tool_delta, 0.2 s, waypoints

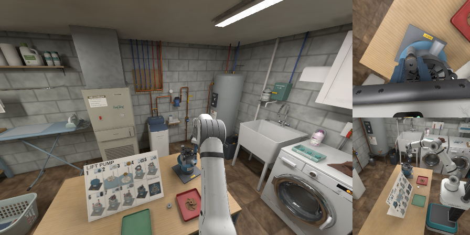R 149 570 719, 0 100 0, -46 0 -89, 24. Base. Camera 780, 0 39 92, 100 0 0

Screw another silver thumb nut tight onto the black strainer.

R501499499500500559476 B500500500
